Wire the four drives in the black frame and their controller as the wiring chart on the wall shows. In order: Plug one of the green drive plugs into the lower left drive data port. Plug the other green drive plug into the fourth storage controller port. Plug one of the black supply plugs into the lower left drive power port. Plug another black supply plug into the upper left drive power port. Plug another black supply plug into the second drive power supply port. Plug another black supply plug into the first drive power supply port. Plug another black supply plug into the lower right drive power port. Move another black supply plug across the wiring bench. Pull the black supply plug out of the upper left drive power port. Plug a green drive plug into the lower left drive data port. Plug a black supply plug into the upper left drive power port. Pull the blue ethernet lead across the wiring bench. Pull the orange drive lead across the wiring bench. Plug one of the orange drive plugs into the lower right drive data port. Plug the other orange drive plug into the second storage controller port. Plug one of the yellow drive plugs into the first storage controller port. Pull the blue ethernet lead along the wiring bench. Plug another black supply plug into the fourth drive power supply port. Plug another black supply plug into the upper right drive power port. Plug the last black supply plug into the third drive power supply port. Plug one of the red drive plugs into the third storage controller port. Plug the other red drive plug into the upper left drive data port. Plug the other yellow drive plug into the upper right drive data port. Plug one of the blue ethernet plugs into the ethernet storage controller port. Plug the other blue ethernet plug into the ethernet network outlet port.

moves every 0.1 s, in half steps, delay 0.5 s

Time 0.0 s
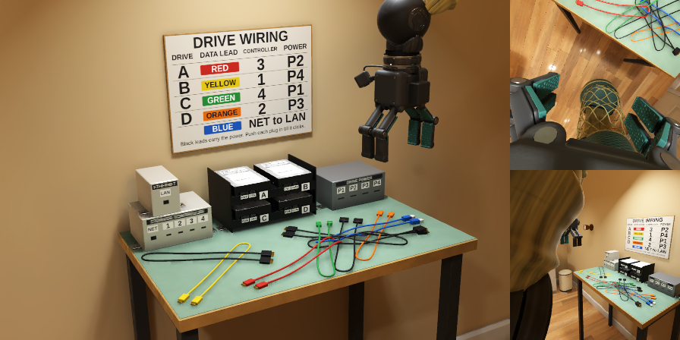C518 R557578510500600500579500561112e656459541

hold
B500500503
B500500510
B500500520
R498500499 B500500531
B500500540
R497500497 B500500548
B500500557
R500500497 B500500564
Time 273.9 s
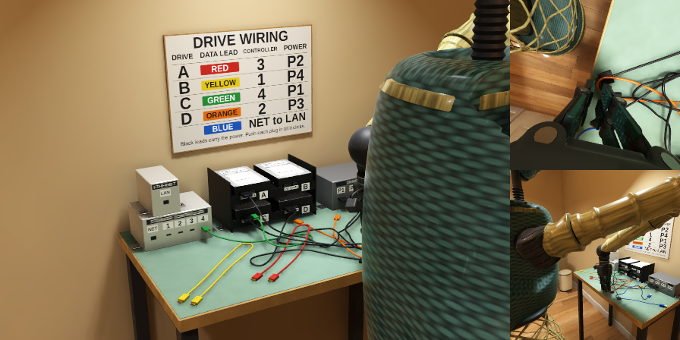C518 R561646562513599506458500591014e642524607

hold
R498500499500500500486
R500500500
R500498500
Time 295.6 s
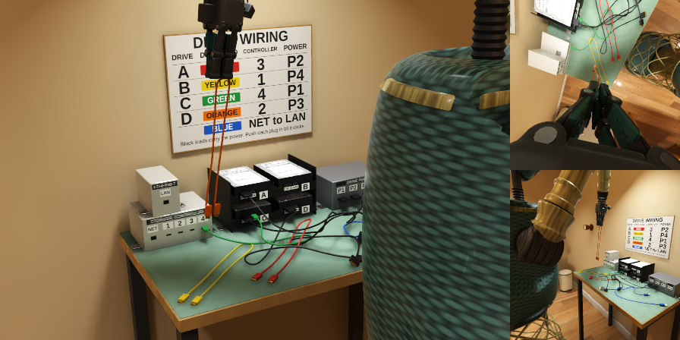C518 R474547565489599493552499415003e594457548

R445556514501488503500
R465552513501492503500
R479546510502496501500
R486536507502498501500
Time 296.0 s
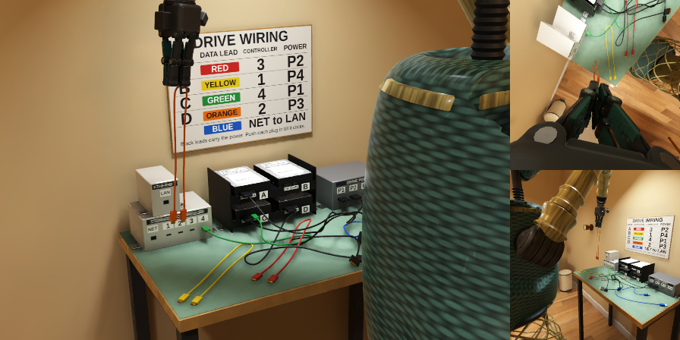C518 R453551566490599490565499424003e574467553

R491528503
R496514502500498500500
hold
hold
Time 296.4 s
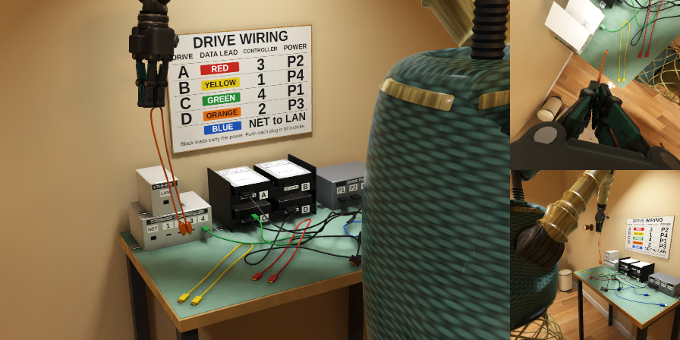C518 R440562569491599489572499431003e561476557

hold
hold
hold
hold
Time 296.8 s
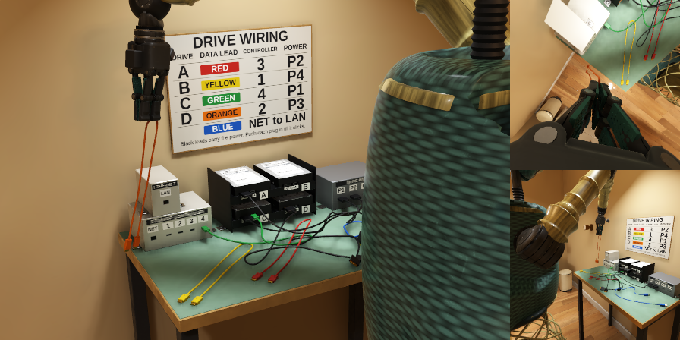C518 R438569570491599490573500432003e557479558

hold
hold
hold
hold
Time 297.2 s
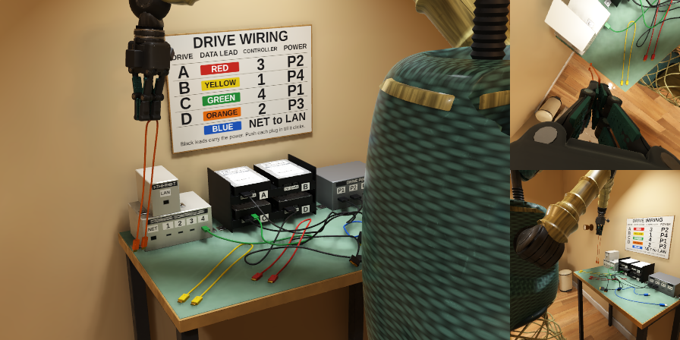C518 R438568570491599490573500432003e557479558

hold
hold
hold
hold
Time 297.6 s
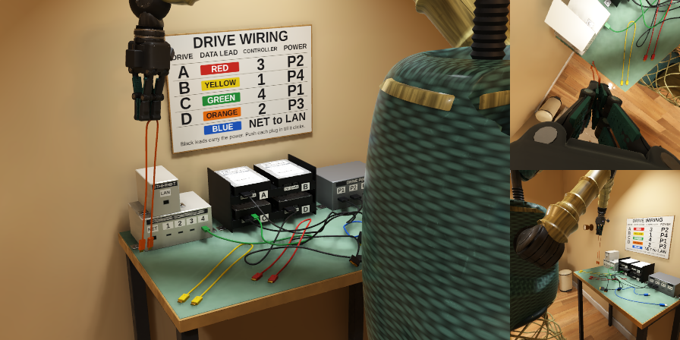C518 R438568570491599490573500432003e557479558

hold
hold
hold
hold
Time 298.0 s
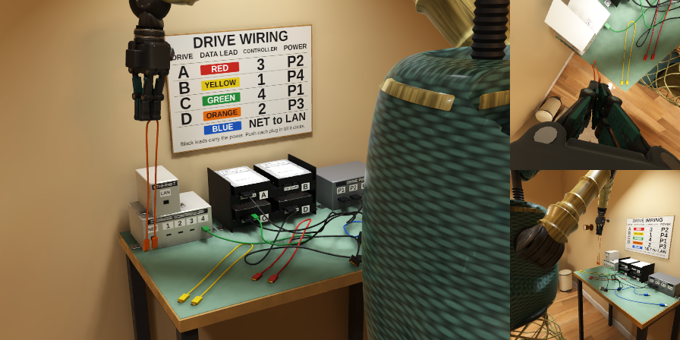C518 R438568570491599490573500432003e557479558

hold
hold
hold
hold
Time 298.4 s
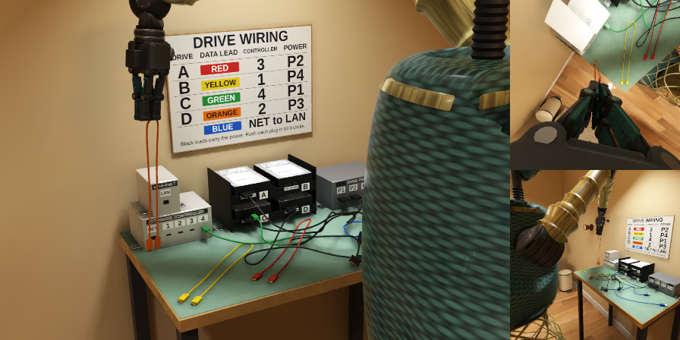C518 R438568570491599490573500432003e557479558

hold
hold
hold
hold
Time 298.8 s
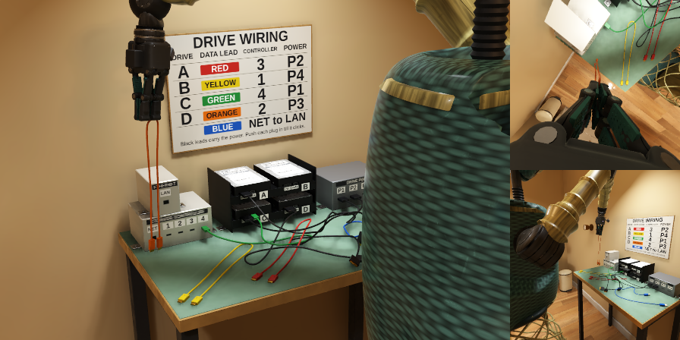C518 R438568570491599490573500432003e557479558

hold
hold
hold
R515502503e515498510
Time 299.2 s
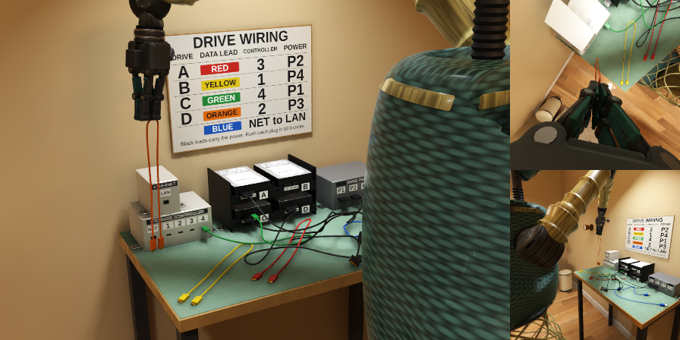C518 R438568570491599490573500432003e557479558

R530504505
R542508501
R544516491
R538528475500500500500
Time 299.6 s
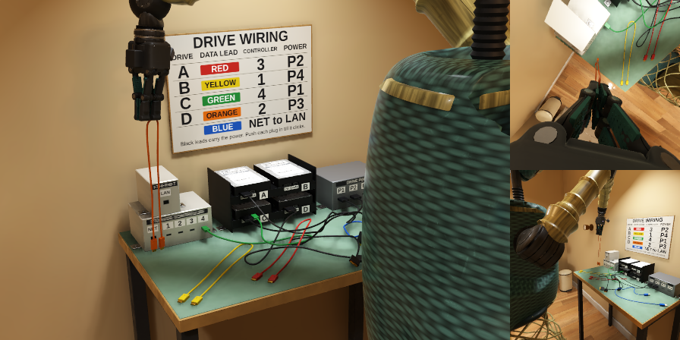C518 R438568570491599490573500432003e557479558

R534540463e520488499
R536548452e517488497
R539552447e514486490
R543552445e513484487
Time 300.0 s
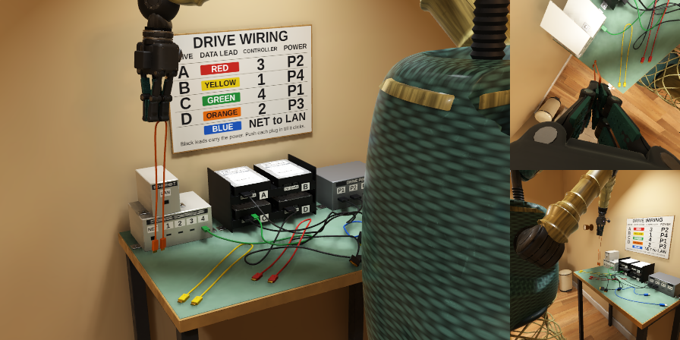C518 R443570571491599490573500432003e562477560

R545554446e512486489
R546554449e509488489
R546554449e505490489
R544556450e500490486
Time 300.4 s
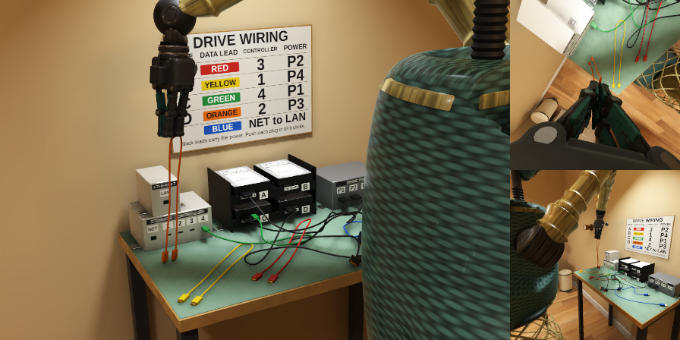C518 R451578563491599490573500432003e567474559

R543558452e495492485
R542562454e490496486
R543564456e485498486
R541566460e480502487
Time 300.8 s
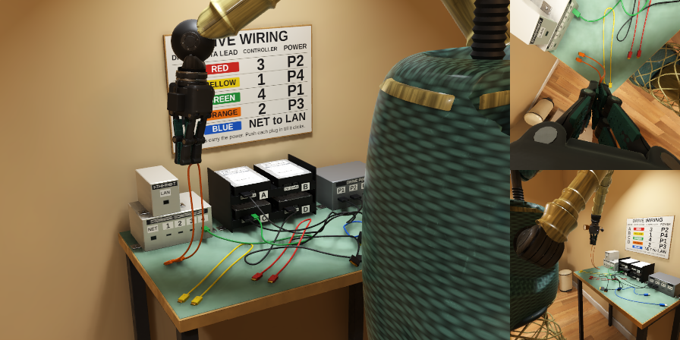C518 R461590552490599490573500432003e569471556

R538568463e474504485
R535570465e465508484
R534572467e460512484
R532576469e454516482
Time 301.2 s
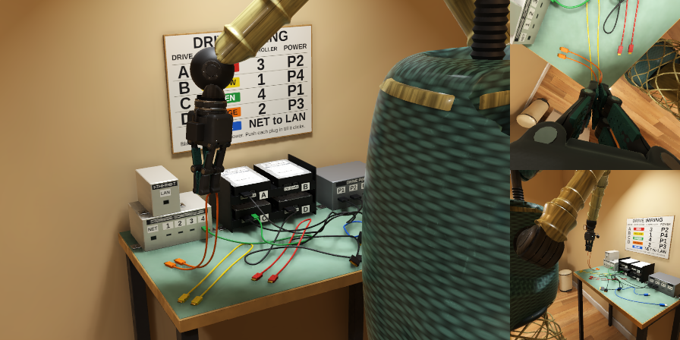C518 R470603541491599490573500432003e568469553

R530574472e451518480
R526564479e454518482
R518550483e462516485
R513536487e472512489
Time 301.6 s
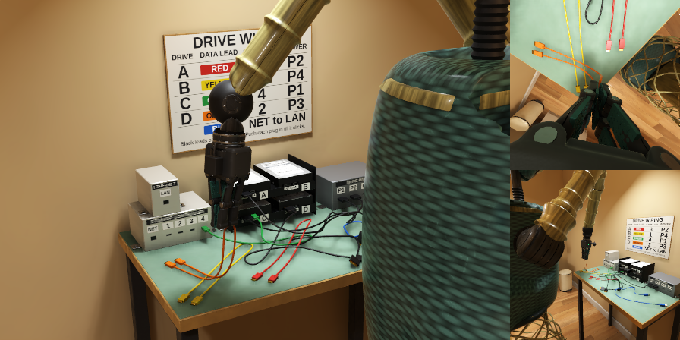C518 R479618533491599490573500432003e562470550

R510526492e479510491
Re489504495
R501504498
hold
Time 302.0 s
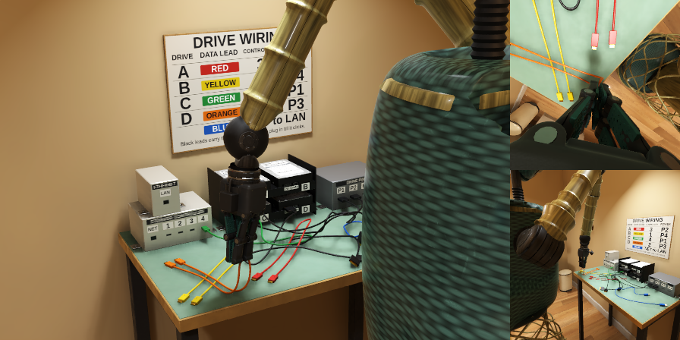C518 R485633527491599490573500432003e552474546

hold
hold
R502512497
R504524493500500500533
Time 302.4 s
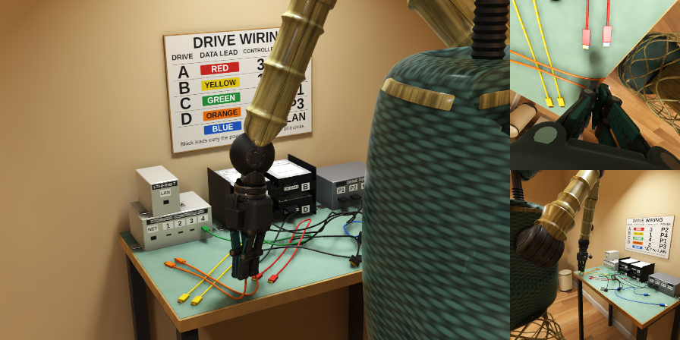C518 R487639525491599490573500432003e547476544

R503520495
hold
hold
hold
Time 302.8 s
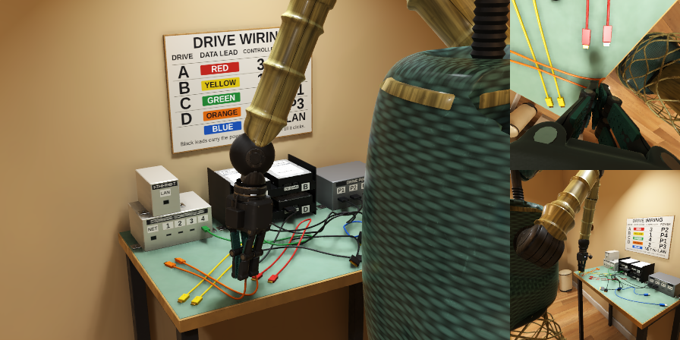C518 R487640525491599490573500432003e547476544

hold
R500498500
R500488500
R500476500
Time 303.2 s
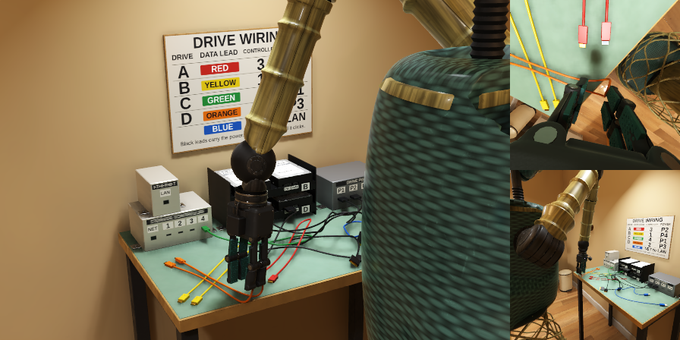C518 R488643524491599490573500432036e544478543

R500454500e540474505
R500438500e553468506
R500454500e538478504
Re512494503
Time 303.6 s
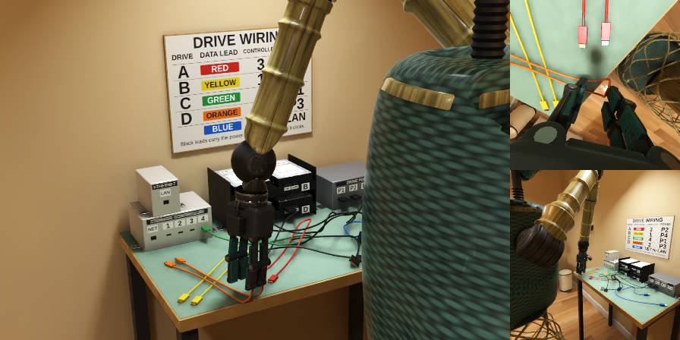C518 R488643524491599490573500432036e544478543

hold
hold
R491482511500490500500
R479468525503474499500
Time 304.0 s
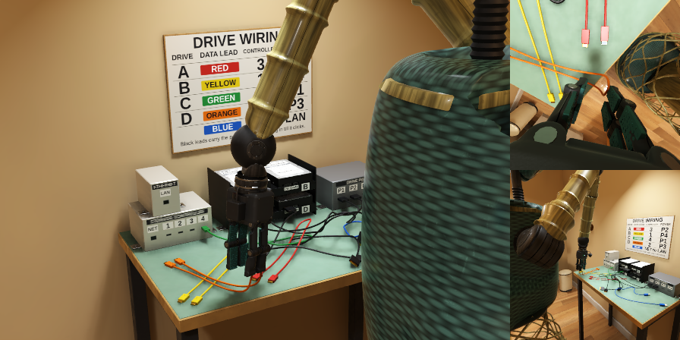C518 R488634524491599490573500432036e552472543

R459482545503452499500e520536575
R442506563504434498503e504570603
R435520574504426498500
R434522576504424498503
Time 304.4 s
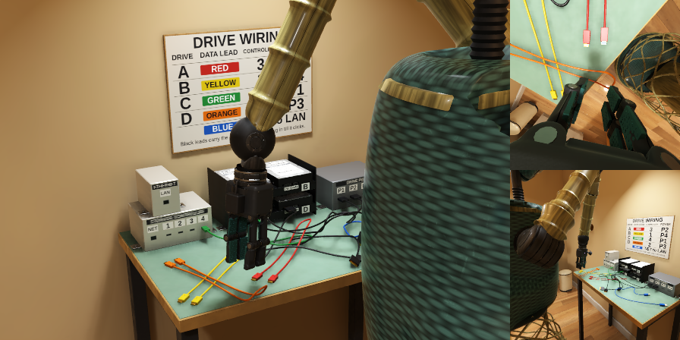C518 R488632524491599490573500432036e554472544

R435524570504424501500
R434528572506424502500e479588565
R434534572505424503500e476590556
R436542568505428503503e473588545
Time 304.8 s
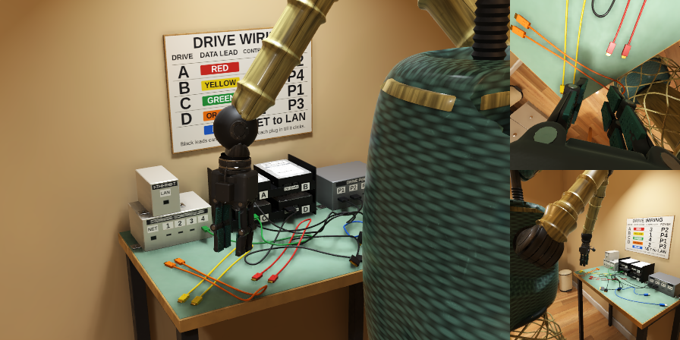C518 R480628533495599489592500460038e557479558

R448546554505440503500
R462546540503454502500
R477538524503472502500
R488528511502486504500
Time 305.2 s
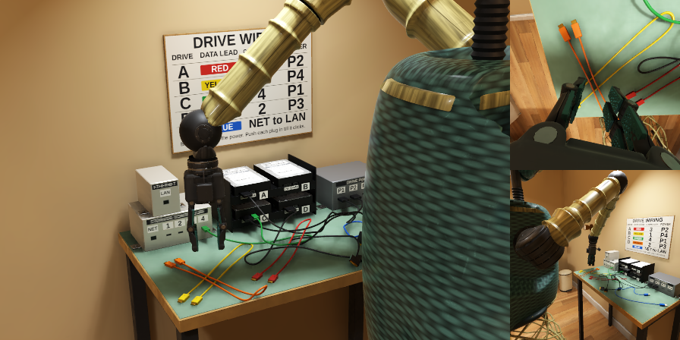C518 R466634550502600491599500516041e554499576

R494514501501494503500
R498504499502498501500
hold
hold
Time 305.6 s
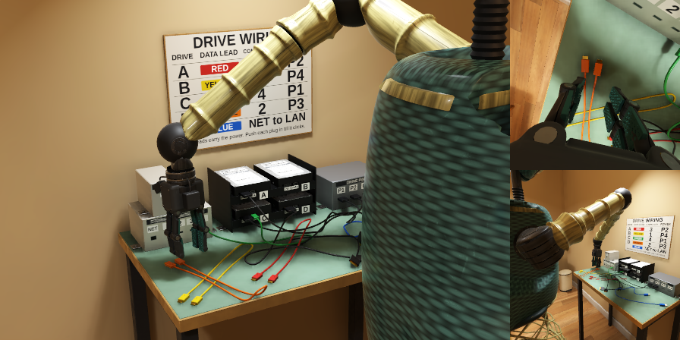C518 R455643562504600495581500558044e548516584

hold
hold
hold
hold
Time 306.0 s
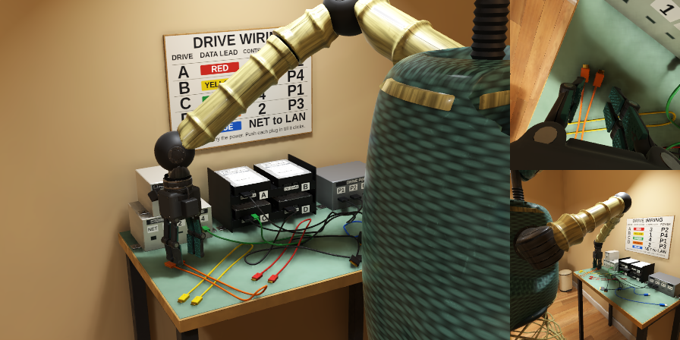C518 R453647564503600496577500564044e547519584

R502500497498500499469
R504500493495500497500
R505502492493500496500
R505504492494500494500e502518511
R507504490496500495500
R507504490495500497500
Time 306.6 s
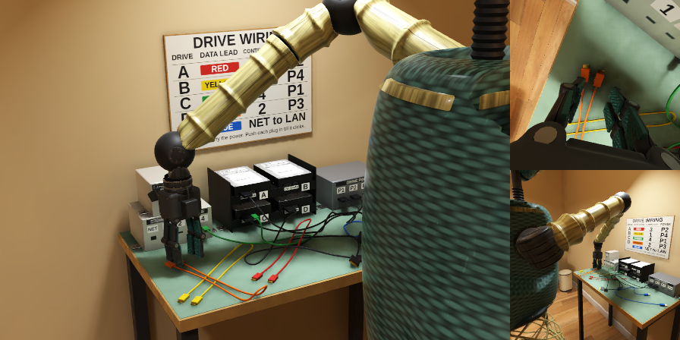C518 R453647564503600496577500563044e546519584

R505502492495502497500
R503506495
R501510498498500499500
R500512500
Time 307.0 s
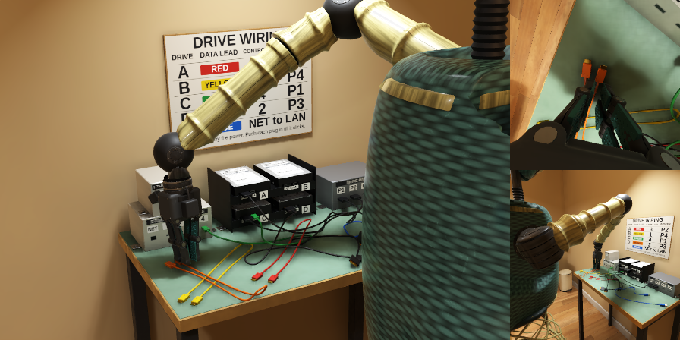C518 R454648562507599492577500563013e547521586

R500512500
R500512500
hold
R500500500
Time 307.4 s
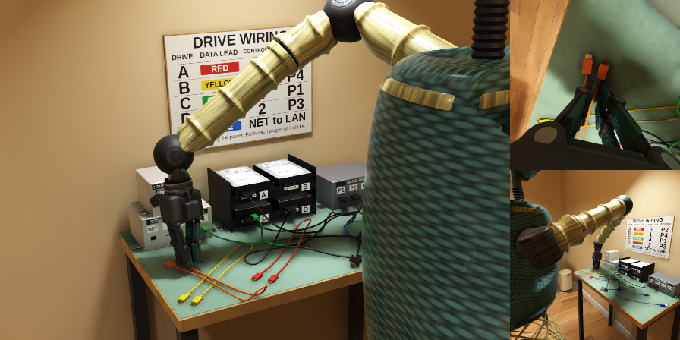C518 R455649561509599489578500563013e547523587

hold
hold
hold
hold
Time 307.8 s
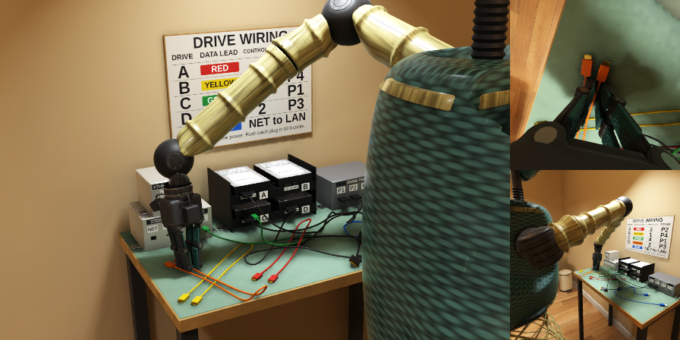C518 R455651561509599489578500563013e546525587

hold
R500500500500500500509
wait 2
R500500500
hold
R498500503
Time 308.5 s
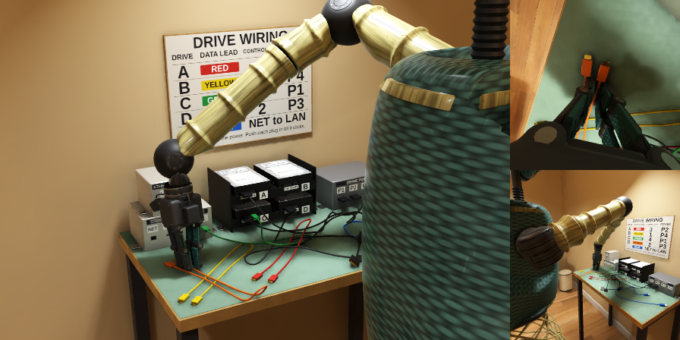C518 R455651561509599489578500563013e546525587

R493500507
R492500509
R492500509
R493498507
R498496503500500500490
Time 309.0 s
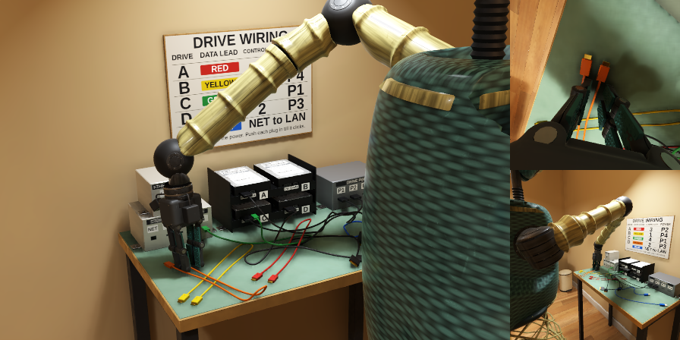C518 R455651561509599489578500563022e546524587

hold
hold
hold
R498500499500500500493
